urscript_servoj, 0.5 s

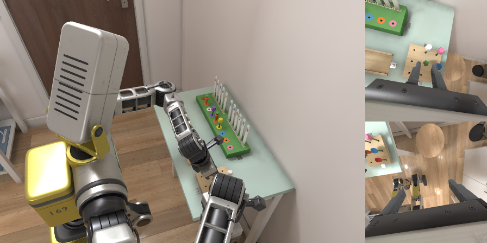R joints -12 114 35 128 122 -92 48, 298 -286 261, 0 0 -100, 0 -100 0, 110. L joints 81 10 -87 107 53 -95 91, 432 -41 117, 49 -4 -87, -7 -100 1, 27. Torso joints 351. Base. Camera 114 -502 947, 26 64 -72, 93 -37 1
servoj([-0.2026, 1.9957, 0.6095, 2.2268, 2.1307, -1.5982, 0.8389]) # right
rq_move(0) # right
servoj([1.4205, 0.1766, -1.5155, 1.8731, 0.9198, -1.6502, 1.5817]) # left
rq_move(193) # left
set_torso([0.351])
set_base([0.000, 0.000, 0.0000])

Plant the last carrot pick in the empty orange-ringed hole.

servoj([1.3634, 0.1716, -1.5700, 1.8099, 0.8447, -1.5833, 1.5612]) # left
